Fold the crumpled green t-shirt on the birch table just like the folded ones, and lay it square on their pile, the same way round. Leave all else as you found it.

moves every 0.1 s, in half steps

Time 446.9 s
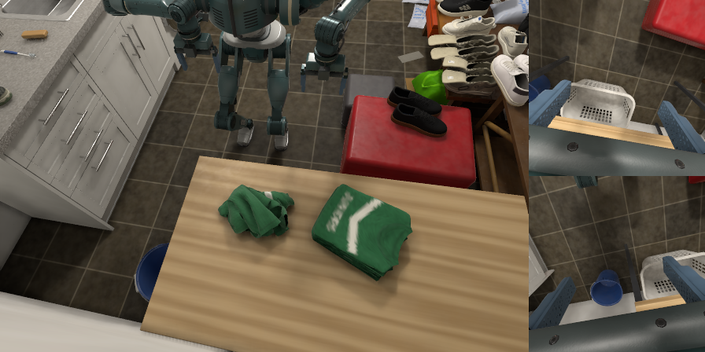C560 R433684462500600500598500481110e370640501 L535690435501600501598500481110e574636499

hold
R500496500 L500496500
R500484500e500484500 L500484500e500484500
R500468500e500466500 L500468500e500466500
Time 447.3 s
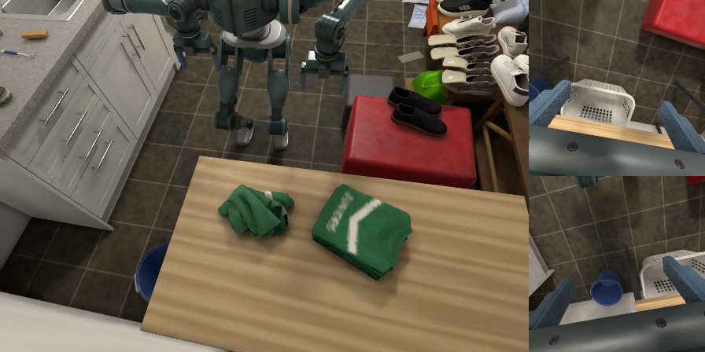C560 R433681462500600500598500481110e370638501 L535687435501600501598500481110e574634499

R500454500e500456500 L500454500e500456500
R500446500e502454500 L500446500e498454500
R500450500e502454500 L500450500e498454500
R500456500e500456500 L500456500e500456500
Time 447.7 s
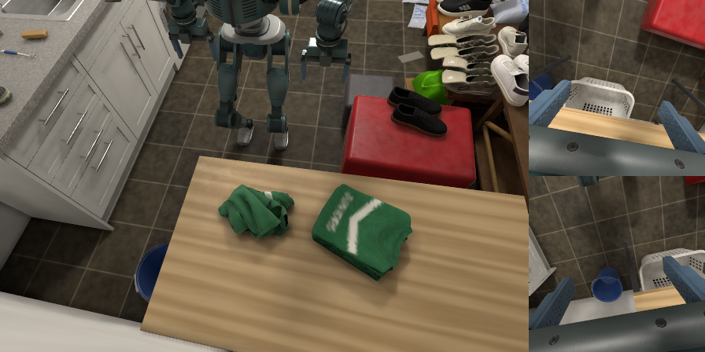C560 R433671462500600500598500481110e370628501 L535677435501600501598500481110e573624499

R500460500e500458500 L500460500e500458500
R500460500e500460500 L500460500e500460500
R500462500e500460500 L500462500e500460500
R500464500e498462500 L500466500e502462500
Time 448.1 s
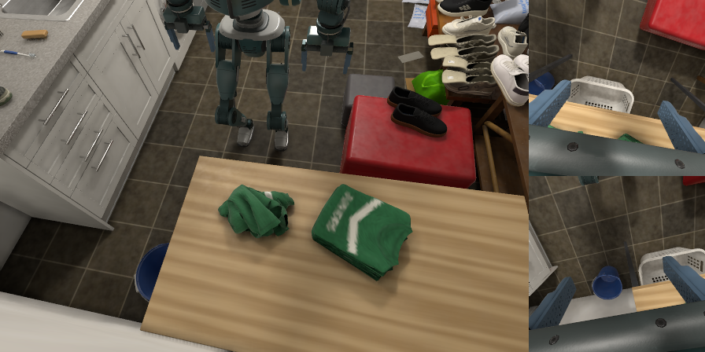C560 R433661462500600500598500481110e370619501 L535667435501600501598500481110e573615499

R500474500e498466500 L500476500e502466498
L500488500
L500498500
R500500500
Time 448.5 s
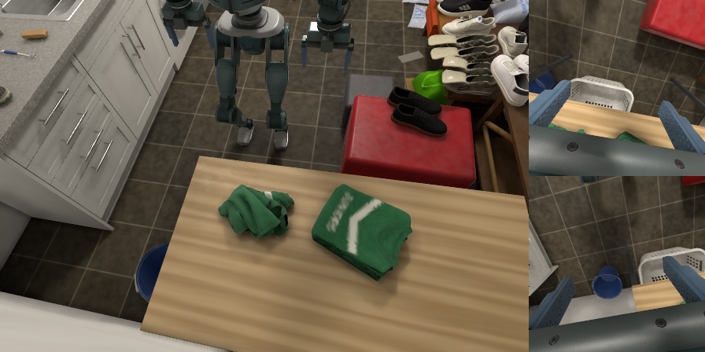C560 R433659462500600500598500481110e370615501 L535665435501600501598500481110e574611499

hold
hold
hold
B505502500
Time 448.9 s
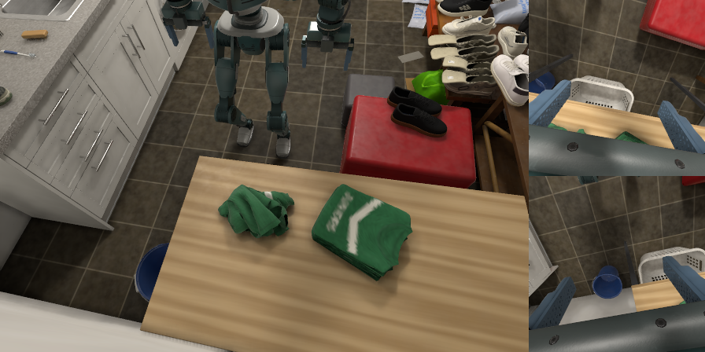C560 R433659462500600500598500481110e370615501 L535665435501600501598500481110e574611499

B513506500
B522511500
B530516500
B538520500
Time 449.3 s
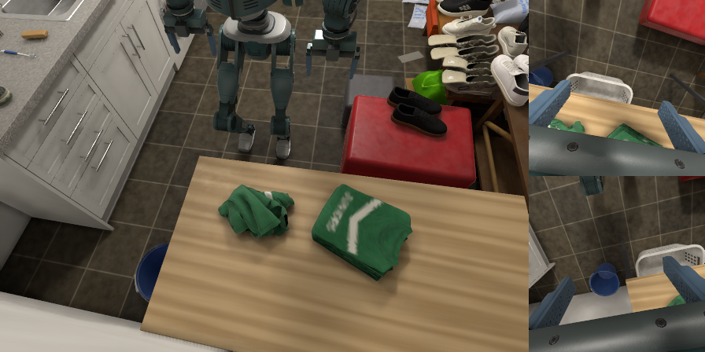C560 R436658450500600500598500481110e373615491 L538665424501600501598499481110e576611489

B544523500
B550525499
B554527499
B558529500
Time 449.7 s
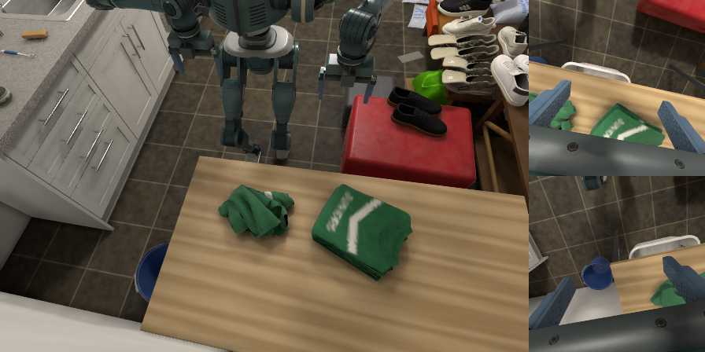C560 R443659426500600500598500481110e379615468 L545665399501600501598499481110e583611466

B559530500
B560531500
B559530500
B556529500
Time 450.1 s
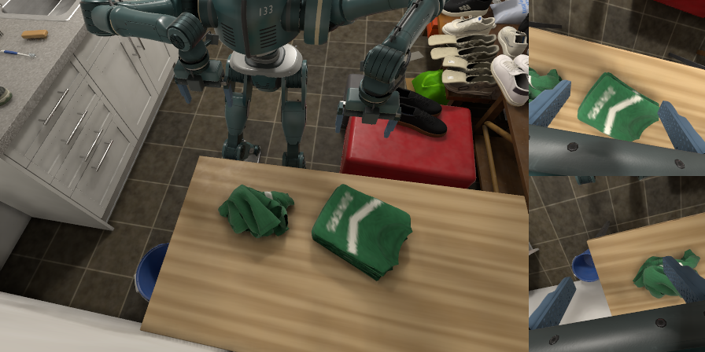C560 R451659397500600500598500481110e388615439 L553665370501600501598500481110e591611437

B552527499
B547524499
B542521500
B535518500
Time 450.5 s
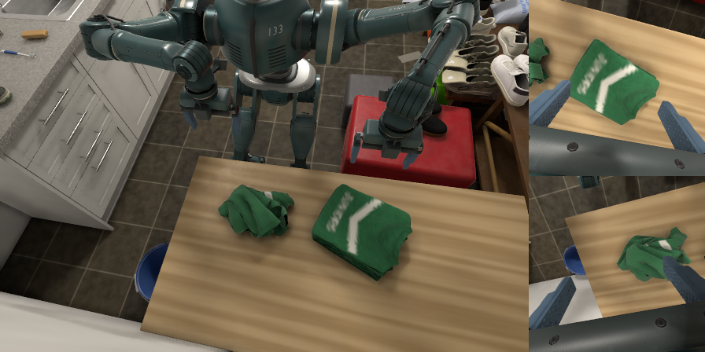C560 R458659375500600500598500480110e394615416 L559665348501600501598500481110e598611414

B526513500
B518509500
B510505500
hold
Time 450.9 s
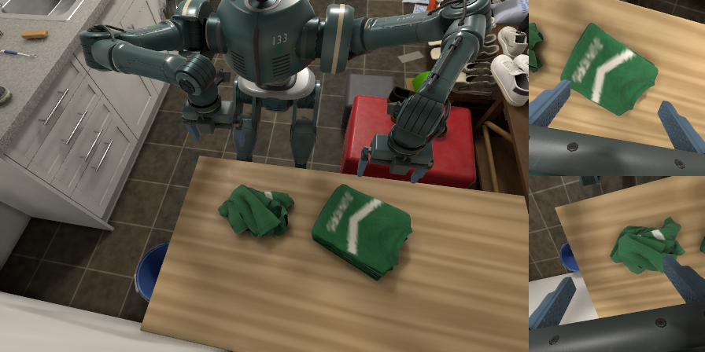C560 R460659368500600500598500480110e397615407 L561665341501600501598500481110e601611404

hold
hold
hold
hold
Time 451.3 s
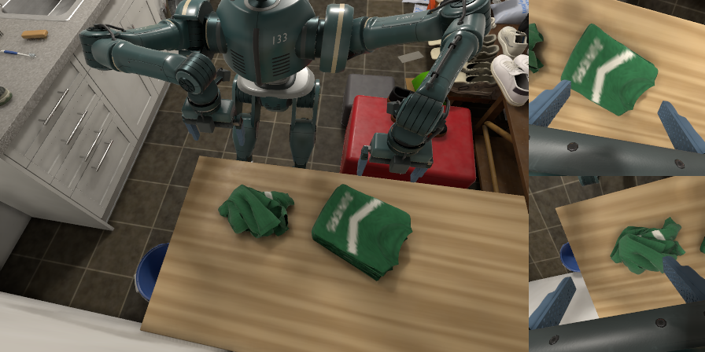C560 R460659368500600500598500480110e397615407 L561665341501600501598500481110e601611405

R518516490500496500495
R537532479500490500490
R546540473500488500500
R544540472500490500495
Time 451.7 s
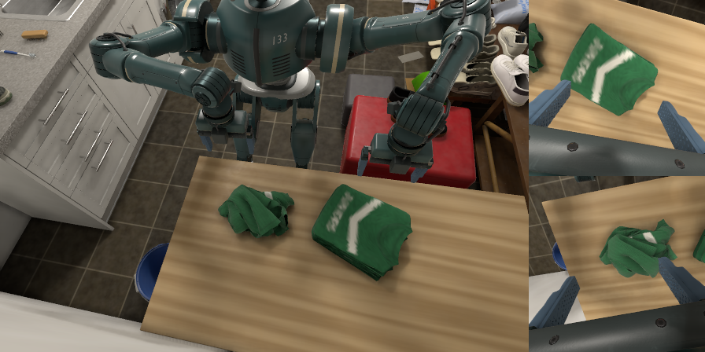C560 R467665363500600500599500487096e403617402 L562665341501600501598500481110e601611405

R542538474500490500500
R544538474500490500495
R544538472498490500500
R544538472498490498495
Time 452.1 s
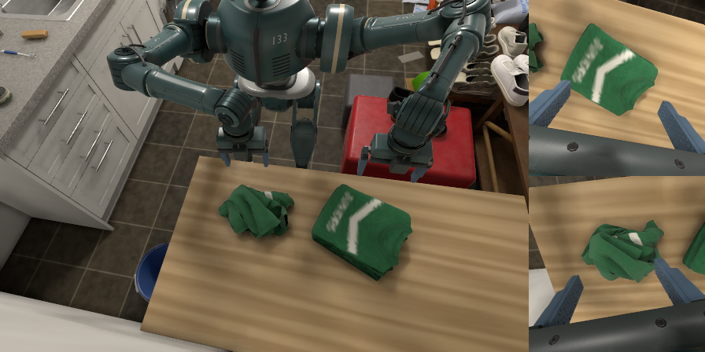C560 R477674357500600500600500495086e412622397 L561665341501600501598500481110e601611404

R542538474500490498500
R542538474500490500495
R544536474498490500500
R544538474498488500495
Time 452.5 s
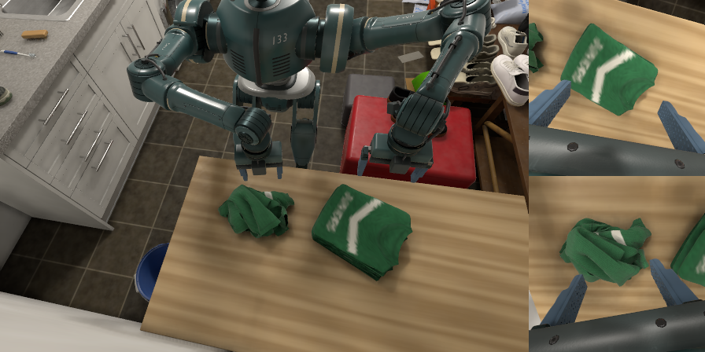C560 R486682351500600500600500503076e422627392 L561665341501600501598499481110e601611404

R544538474500488500500
R544538472500490500495
R544538474500490500500
R542538474498490500495
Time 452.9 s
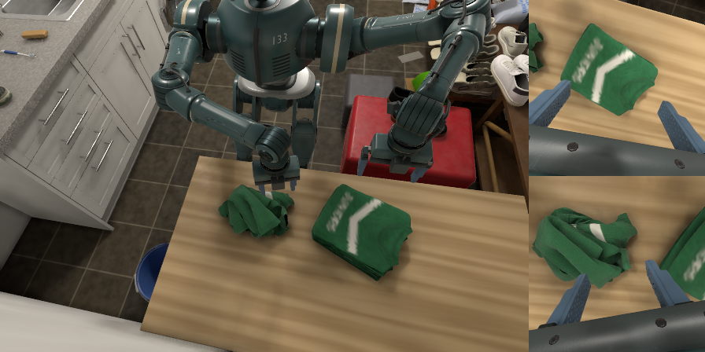C560 R496691346499600501599501511066e435633390 L561665341501600501598499481110e601611404

R542538474498490498500
R540536476500490498500
R526522485
hold
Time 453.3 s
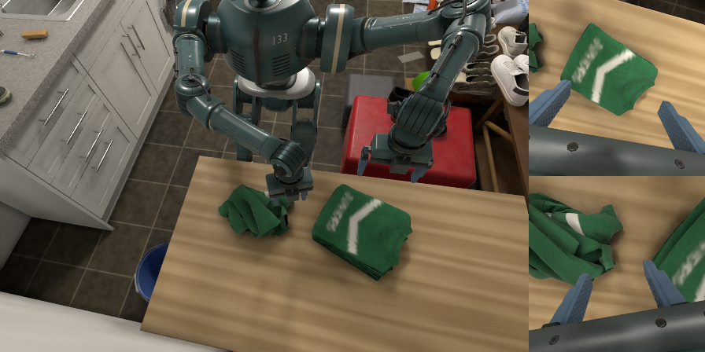C560 R503697341500600501599500517065e446639390 L562665341501600501598500481110e601611404

hold
hold
R502518509498506500496
R504538519498514500493
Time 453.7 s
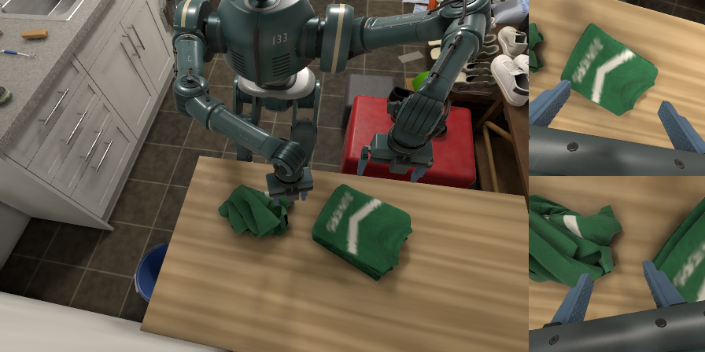C560 R503700343500600500599500513059e445640390 L561665341501600501598500481110e601611404

R503546523500516500500
R504544521500516500496
R506544522500516500500e494508499
R506544522500516500496e496508499
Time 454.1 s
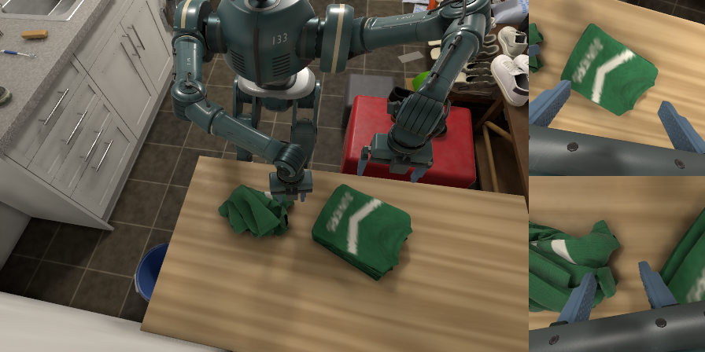C560 R504710348500600499600500501050e443643389 L561665341501600501598500481110e601611404

R506544522500516500500e498516498
R504544521500516500500
R501538513500510500500
R501530504
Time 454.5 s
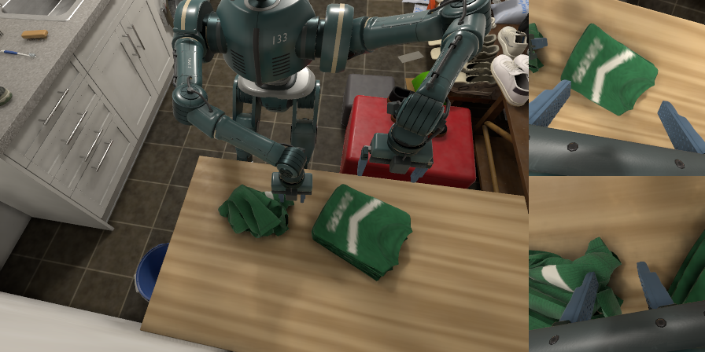C560 R505719351500600500600500492050e442647389 L561665341501600501598500481110e601611404

R500526500
R500528500
R500530500
R500526500
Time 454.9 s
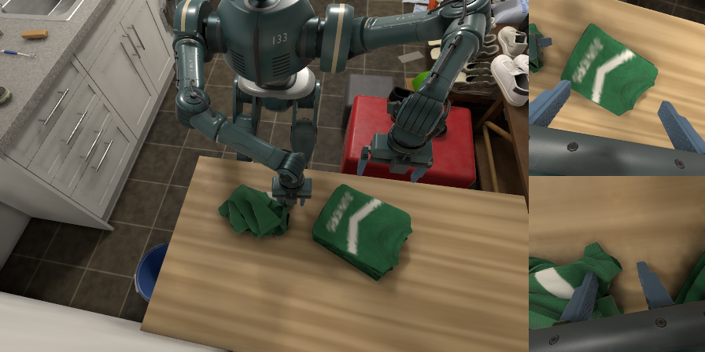C560 R505725351500600500600500492050e443650389 L561665341501600501598500481110e601611404

R500516500
hold
hold
R502506500
R502510500
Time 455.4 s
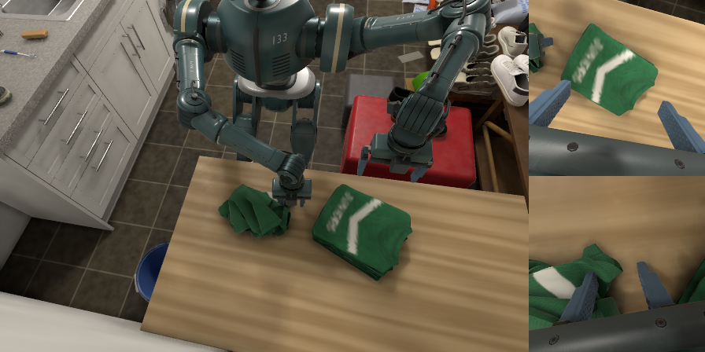C560 R505726351500600499600500492050e443651389 L561665341501600501598500481110e601611404

R502512500
R502512500
hold
hold
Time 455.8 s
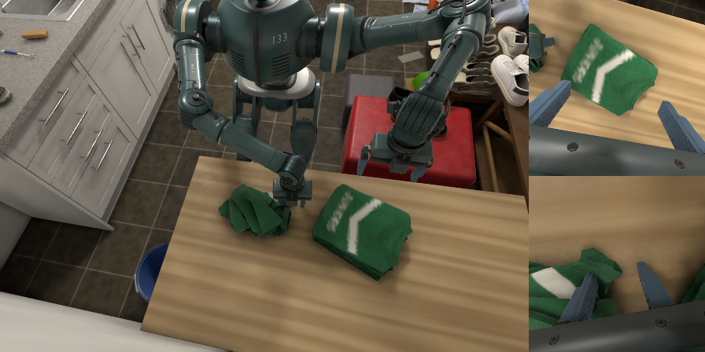C560 R505727351499600499600501492050e444652389 L561665341501600501598500481110e601611404

hold
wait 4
R500508500500500498494
R500508500500500498487
R500508502
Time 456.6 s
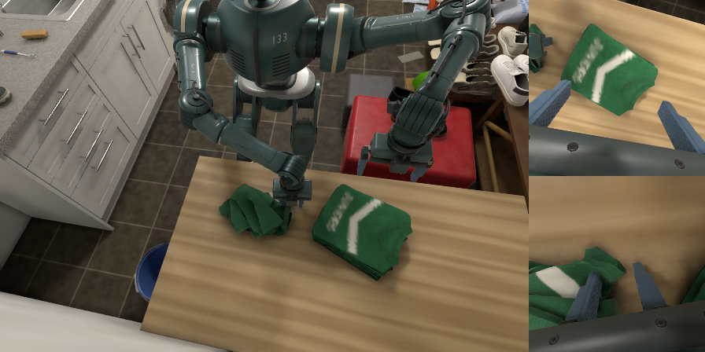C560 R505727351499600499600501492038e444652389 L561665341501600501598500481110e601611404

R500508502500500498494
hold
R500510502500500498490
R500510502500500498490
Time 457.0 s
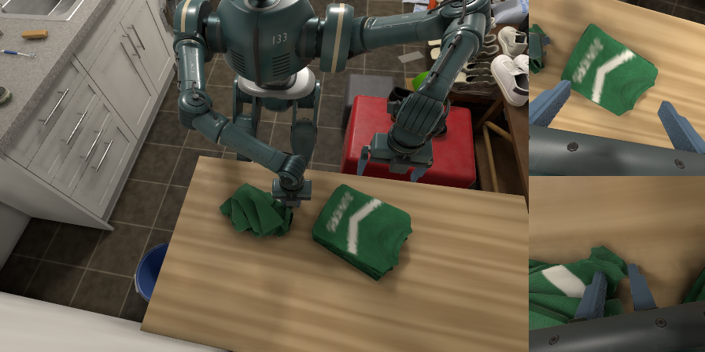C560 R504728351499600499600501492023e444652389 L561665341501600501598500481110e601611404

R502510500501500496493
R502510500
R500510502500500498493
hold
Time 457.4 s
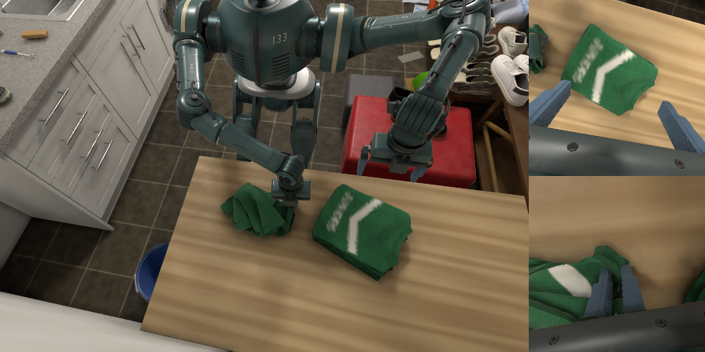C560 R504728351500600500600500492012e443652389 L561665341501600501598499481110e601611404

R500510502500500498495
hold
R500512502
hold
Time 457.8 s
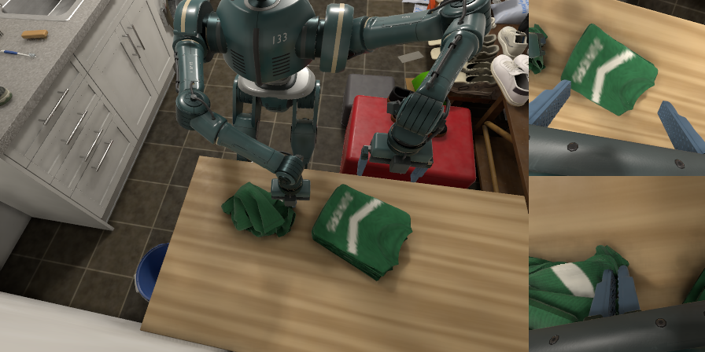C560 R504728351500600499600500492006e443652389 L561665341501600501598500481110e601611404

hold
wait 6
R495492503
R491472506502502500500
R487458505
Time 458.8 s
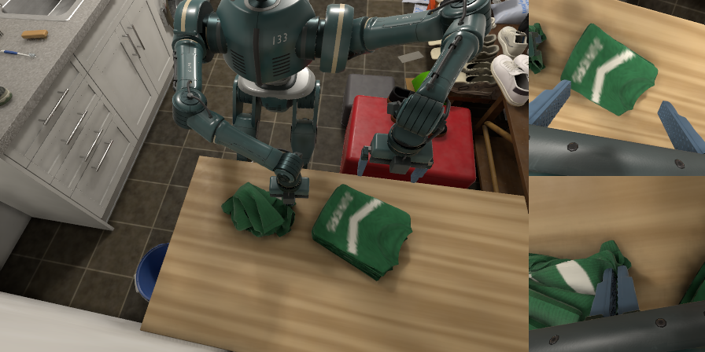C560 R503724352500600500600500491005e441650389 L561665341501600501598500481110e601611405

R489452504500502500500
R489452504500504500500
R489454504
R491454504500502500500
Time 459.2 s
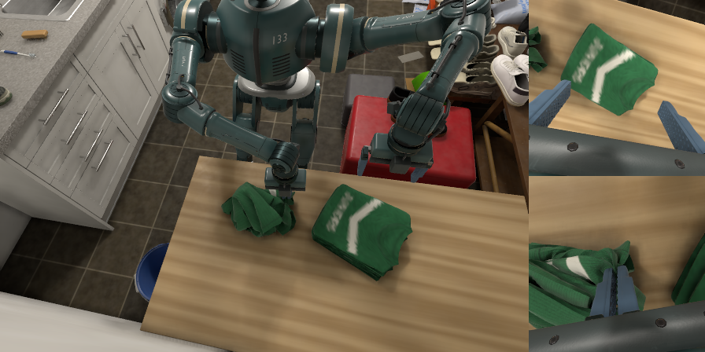C560 R501714353500600500599500489005e437644389 L561665341501600501598500481110e601611404

R489454504
R491454504502502500500
R491456504502504500500
R493474503
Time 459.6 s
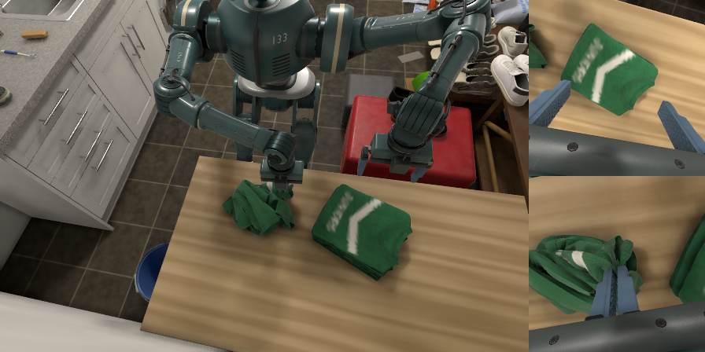C560 R499704354500600501599500487005e434638389 L561665341501600501598500481110e601611404

R498490502500500500500
R500500500
hold
hold
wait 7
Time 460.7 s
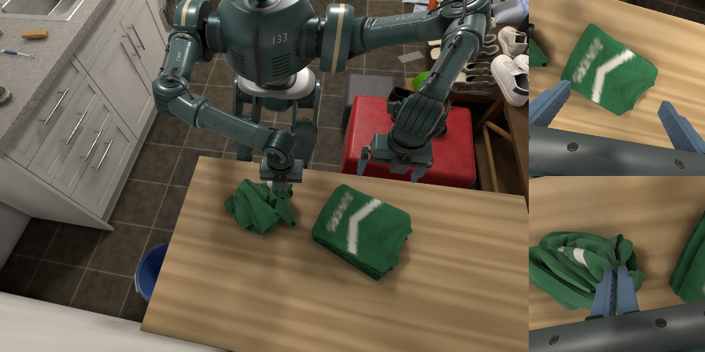C560 R498703354500600501599500487005e433638389 L561665341501600501598500481110e601611404

R489478502498502500500
R479454504498504502500
R474444505496506501500
R474446505496506501500
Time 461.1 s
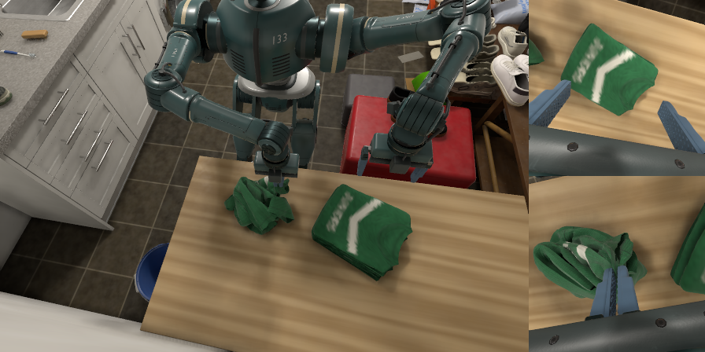C560 R495697354500600499599500485005e429633390 L561665341501600501598500481110e601611404

R474446505498506502500
R474448505498506502500
R474448505496506501500
R474446505496506501500e476464516
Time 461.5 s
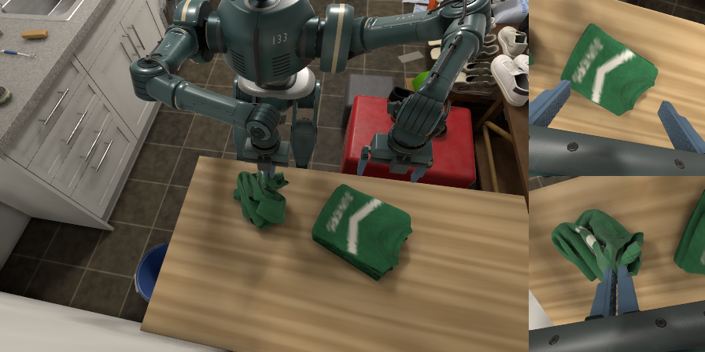C560 R489684356499600495598500480005e423626393 L561665341501600501598500481110e601611404

R474446505498506502500e480464516
R476448505498506502500
R476448505496506501500
R474448505496504501500
